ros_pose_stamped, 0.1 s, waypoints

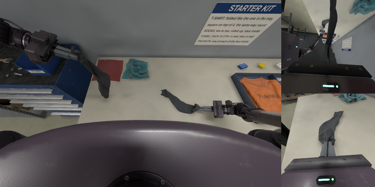R 329 -446 46, 21 81 -54, 97 -25 0, 3. L 423 262 445, 0 -90 -44, 100 1 -2, 4. Base. Head 0 63. Camera 117 -1 714, 45 0 -89, 0 -100 0
right_pose: {position: {x: 0.3292, y: -0.4464, z: 0.0457}, orientation: {x: -0.694, y: -0.536, z: -0.381, w: 0.293}}
right_gripper: {position: 0.0032}
left_pose: {position: {x: 0.4233, y: 0.2624, z: 0.4448}, orientation: {x: 0.594, y: 0.606, z: -0.377, w: 0.371}}
left_gripper: {position: 0.0044}
base: {forward: 0.0000, left: 0.0000, turn_left: 0.000}
head: {pan: -0.001, tilt: 1.100}

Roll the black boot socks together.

right_pose: {position: {x: 0.3292, y: -0.4469, z: 0.0459}, orientation: {x: -0.696, y: -0.537, z: -0.380, w: 0.289}}
right_gripper: {position: 0.0096}
left_pose: {position: {x: 0.4234, y: 0.2625, z: 0.4448}, orientation: {x: 0.596, y: 0.608, z: -0.373, w: 0.368}}
left_gripper: {position: 0.0063}
base: {forward: 0.0001, left: 0.0007, turn_left: 0.000}
head: {pan: 0.001, tilt: 1.099}
